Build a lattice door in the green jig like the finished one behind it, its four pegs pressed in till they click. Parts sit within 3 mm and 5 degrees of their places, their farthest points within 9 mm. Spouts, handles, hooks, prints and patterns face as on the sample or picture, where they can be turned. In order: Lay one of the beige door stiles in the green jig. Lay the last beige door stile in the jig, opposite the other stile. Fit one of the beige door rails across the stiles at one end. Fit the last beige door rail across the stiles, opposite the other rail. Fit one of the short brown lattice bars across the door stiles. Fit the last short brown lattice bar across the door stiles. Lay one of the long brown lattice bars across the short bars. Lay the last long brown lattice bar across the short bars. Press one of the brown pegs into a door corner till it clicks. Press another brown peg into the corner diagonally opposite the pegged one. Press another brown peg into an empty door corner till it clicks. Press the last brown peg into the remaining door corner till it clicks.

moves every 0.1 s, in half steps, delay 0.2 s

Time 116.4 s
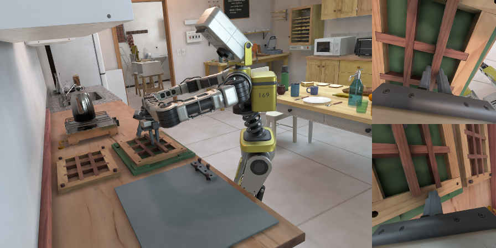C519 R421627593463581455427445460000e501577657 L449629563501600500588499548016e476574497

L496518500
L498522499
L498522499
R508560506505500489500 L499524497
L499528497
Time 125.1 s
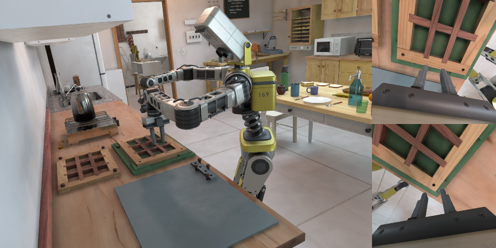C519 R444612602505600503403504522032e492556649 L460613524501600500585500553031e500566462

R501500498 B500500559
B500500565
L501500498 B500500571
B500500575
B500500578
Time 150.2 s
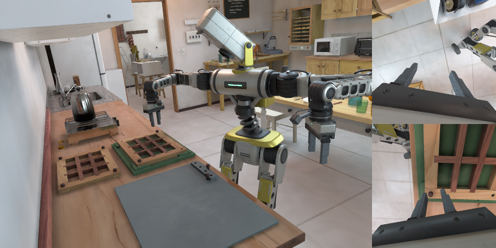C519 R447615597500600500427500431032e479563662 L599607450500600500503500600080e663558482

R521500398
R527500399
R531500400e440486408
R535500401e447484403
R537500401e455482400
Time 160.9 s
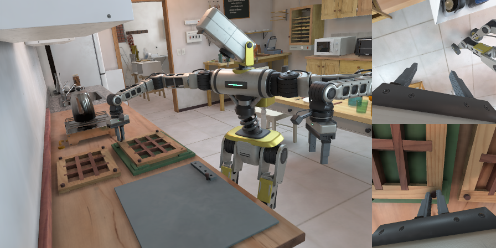C519 R400626580499600499428498431014e452561631 L599607449500600500503500600080e663557482

R505542507
hold
hold
hold
hold
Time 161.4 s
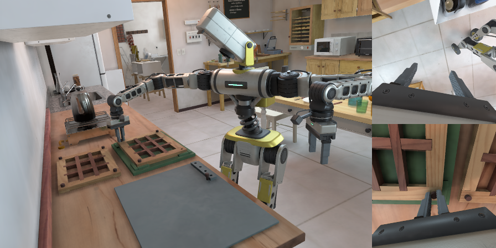C519 R400627580498600499427498431014e452561631 L599607450500600500503500600080e663557482

R504518503
R502504500503500496515
R502500500
R502500500500500498500
hold
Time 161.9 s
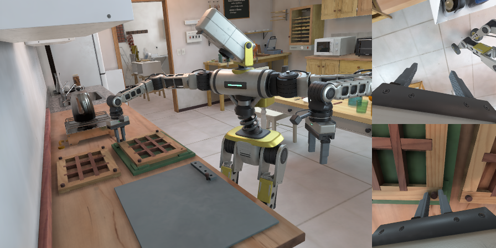C519 R400628581500600500427500431029e452561631 L599607450500600500503500600080e663558482

R500498500
R498492500
R500480498
R508458491
R517442483500500500503
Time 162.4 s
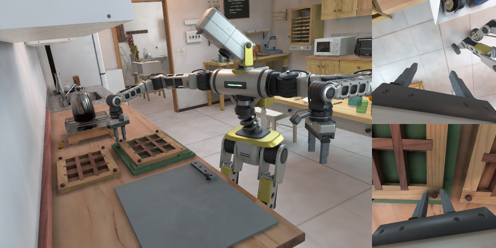C519 R401626580500600500428500431029e452561631 L599607450500600500503500600080e663557482

R537442464
R554452447
R567472435
R574490428e492490478
R577500425e487490469
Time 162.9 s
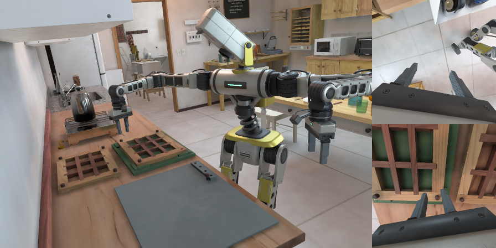C519 R410613571500600500427500431032e452559631 L599607450500600500503500600080e663557482

R577500425e488492467
R577502425
R577500425
R577500425
R577500427
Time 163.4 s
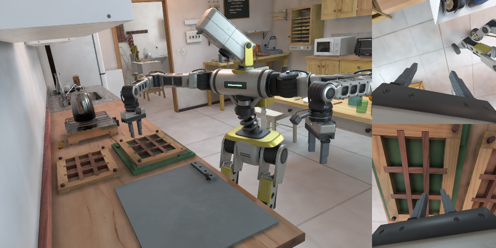C519 R433612549500600500427500431032e448557619 L599607450500600500503500600080e663557482

R577500425e489490429
R577500425e492488421
R577500425e496490422
R577502427
R577500427
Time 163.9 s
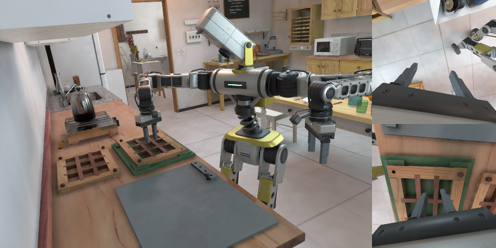C519 R452612530500600500428500431032e445555604 L599607449500600500503500600080e663557482

R577500425
R577500425
R577500425500500500500e528492405
R577500427
R577500427
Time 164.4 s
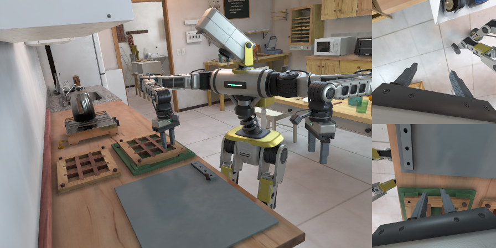C519 R475612508500600500428500431032e449554575 L599607450500600500503500600080e663557482

R577500425
R575500424
R575500426e559496421
R574500428
R565500437
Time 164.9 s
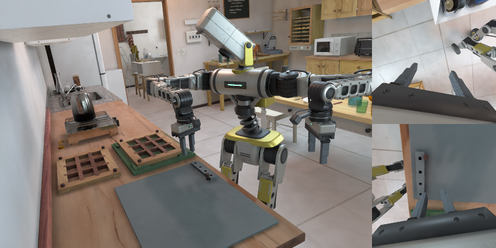C519 R494612489500600501427501431032e459554555 L599607449500600500503500600080e663557482

R552500451
R530500469
R513500486
R503500494
hold
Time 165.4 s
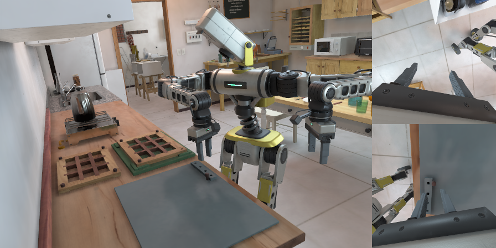C519 R508612476500600500427500431032e475555540 L599607449500600500503500600080e663557482

hold
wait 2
R500504502
R500510500
R500524500
R502538500
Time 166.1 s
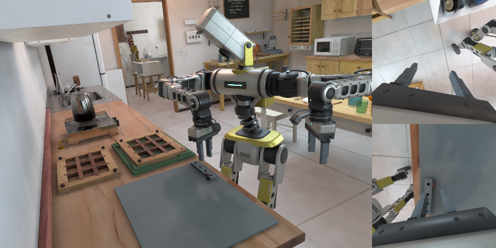C519 R508613476500600500428500431032e475555540 L599607450500600500503500600080e663557482

R502548500
R500552500
R500550500e502520498
R500542500
R500528500
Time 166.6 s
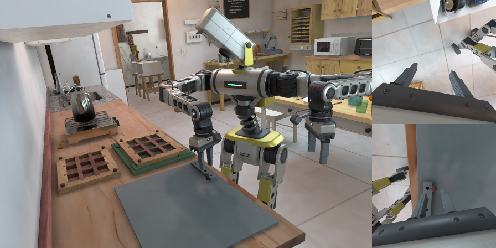C519 R508624476500600500428500431032e475561539 L599607450500600500503500600080e663557482

R500514500
hold
hold
R500500500500500500468
hold
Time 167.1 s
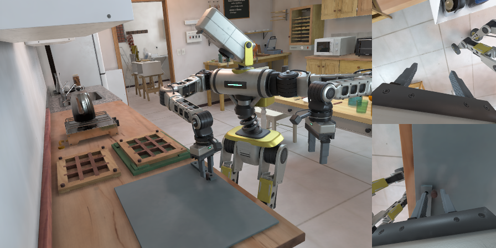C519 R508630476500600500428500431032e475563539 L599607450500600500503500600080e663557482

hold
hold
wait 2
R500490500
R500478502
R497456508
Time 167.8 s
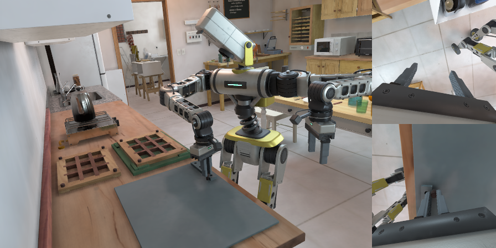C519 R508630476500600500428500431014e475563539 L599607450500600500503500600080e663557482

R492440519
R482446543
R472462566e446470551
R464480587e437478566
R460494598e435490578
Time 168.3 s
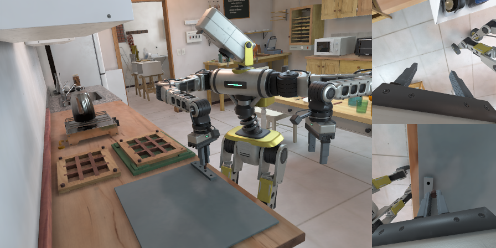C519 R506618481500600500428500431014e470557543 L599607449500600500503500600080e663557482

R457500604e437492588
R456502604
R458502604
R458502604
R458500604
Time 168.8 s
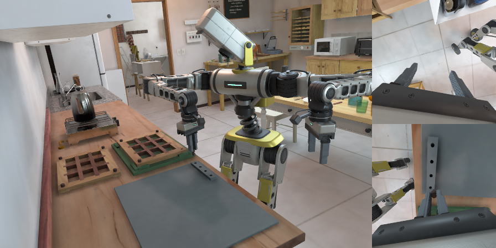C519 R494616509500600499428500431014e451554571 L599607450500600501503499600080e663557482

R459502600
R464510585
R474518566e495502572
R485520540e498504544
R493518517
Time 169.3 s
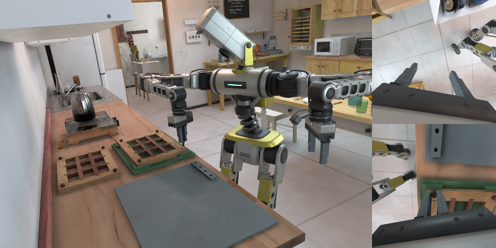C519 R484617535500600499427500431014e445555597 L599607450500600500503500600080e663557482

R497512506
hold
hold
hold
hold
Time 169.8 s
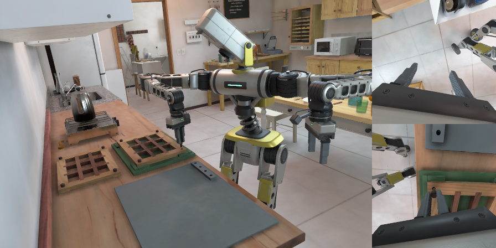C519 R482620539500600500428500431014e445556600 L599607450500600500503500600080e663557482

R500502500
R502504498
R502508498
R500510500
R500510500
R500510500
R500510500
